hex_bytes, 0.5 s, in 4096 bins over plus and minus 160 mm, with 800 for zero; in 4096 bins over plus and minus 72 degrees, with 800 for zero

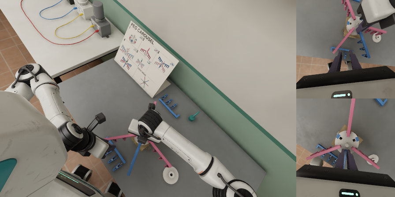R 69 689 161, 0 100 1, 94 1 -33, 11. L -74 643 123, 31 94 12, 83 -21 -52, 31. Base. Camera 832, 13 86 49, 99 -14 0

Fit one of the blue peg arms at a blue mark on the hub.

8008038527FC7F3801CC458B7FFC778947F09D2BD3800800800
